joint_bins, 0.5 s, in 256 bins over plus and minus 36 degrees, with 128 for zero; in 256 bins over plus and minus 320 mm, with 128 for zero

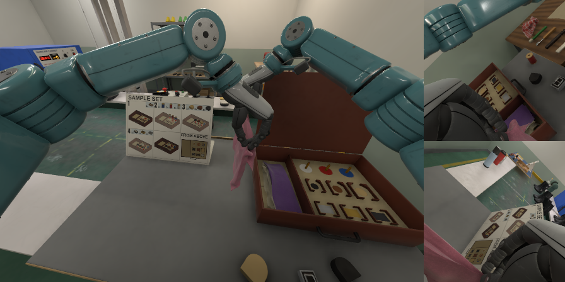R joints 110 20 -78 49 116 -84 -47, 600 -108 287, 0 0 -100, 18 98 1, 0, tips 16 41 123, 22 55 125, 4 54 125. L joints 113 10 -80 82 119 -71 -25, 424 -83 286, -1 0 -100, 16 99 0, 0, tips 16 -42 123, 22 -55 125, 4 -52 123. Torso joints 292. Base. Head 0 37. Camera 161 0 490, 80 0 -60, 0 -100 0

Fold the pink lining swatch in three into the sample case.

130 149 122 121 137 115 104 0 128 128 128 128 128 128 128 128 128 132 84 122 81 129 132 122 0 128 128 128 128 128 128 128 128 128 129 128 128 128 128 128
